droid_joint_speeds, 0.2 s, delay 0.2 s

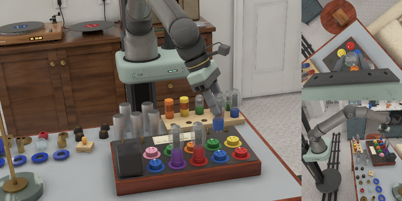R joints 4 53 17 60 7 52 -54, 761 124 197, 23 35 -91, 82 -57 -1, 42. Torso joints 510. Base. Camera 1767 -186 675, -91 11 -39, 15 99 -7

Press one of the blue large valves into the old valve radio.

[-0.01, 0.14, 0.00, -0.06, -0.01, -0.07, -0.03, 0.71, 0.000, 0.000, 0.000, 0.00]
